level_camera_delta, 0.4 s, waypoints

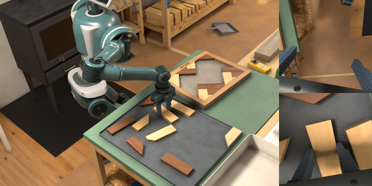R 19 1098 1234, 0 100 0, 80 0 60, 44. L 53 825 1820, 0 100 0, -48 0 88, 110. Base. Camera 1125, -5 62 78, 100 9 0

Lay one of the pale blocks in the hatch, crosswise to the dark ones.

R500480500501499499494 B500500500
